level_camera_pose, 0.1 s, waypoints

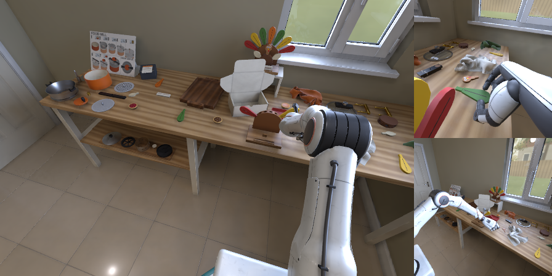R 545 737 685, 22 86 45, 95 -10 -28, 19, tips 24 37 155, 24 92 157, 9 62 93, -14 58 84, -30 58 75. Base. Camera 1599, 0 72 69, 100 0 0
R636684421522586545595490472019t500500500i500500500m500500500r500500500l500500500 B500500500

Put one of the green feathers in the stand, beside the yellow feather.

R639680422526585546596484475004t501514495i502486494m500500497r499501497l500501498 B501500500
